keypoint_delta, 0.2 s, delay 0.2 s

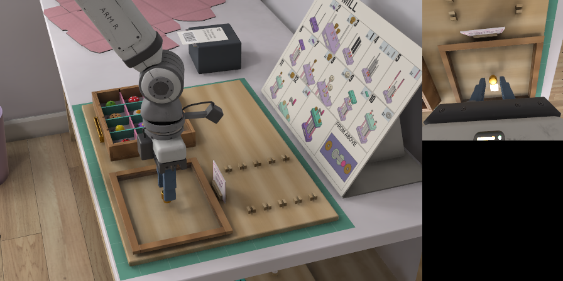R -86 741 956, -1 100 0, 30 0 -95, 32. Base. Camera 795, -1 56 83, 100 1 0

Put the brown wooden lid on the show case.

R500516499 B500500500
